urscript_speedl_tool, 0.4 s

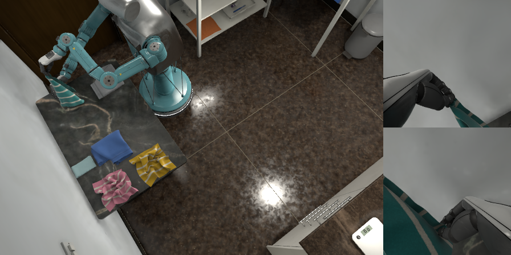R -851 1528 817, 30 14 -94, -95 0 -30, 3, tips 16 35 124, 21 53 126, 4 54 126. L -807 1288 832, -36 87 -35, 62 50 60, 0, tips 15 -47 123, 22 -51 126, 4 -43 124. Base. Camera 2409, -3 93 37, 100 3 0

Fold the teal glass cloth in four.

speedl(in_tool([0.000, -0.007, 0.002, 0.00, 0.00, 0.00]), a=5) # right
rq_move(254) # right
set_thumb([-0.001, 0.014, 0.000]) # right
set_index([0.000, -0.005, -0.002]) # right
set_middle([0.000, -0.012, 0.001]) # right
speedl(in_tool([0.000, 0.000, 0.000, 0.00, 0.00, 0.00]), a=5) # left
rq_move(255) # left
set_thumb([0.000, 0.000, 0.000]) # left
set_index([0.000, 0.000, 0.000]) # left
set_middle([0.000, 0.000, 0.000]) # left
set_base([0.000, 0.000, 0.000])
